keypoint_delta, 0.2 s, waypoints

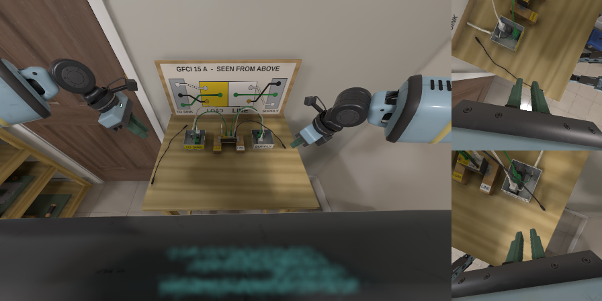R 258 418 359, -19 94 27, 81 0 59, 15. L -276 361 360, 34 94 8, 22 1 -98, 18. Base. Head -1 52. Camera 557, 0 79 61, 100 0 0

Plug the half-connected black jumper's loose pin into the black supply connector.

R500505504498501498502499506 L500501500501500500500500500 B500499500
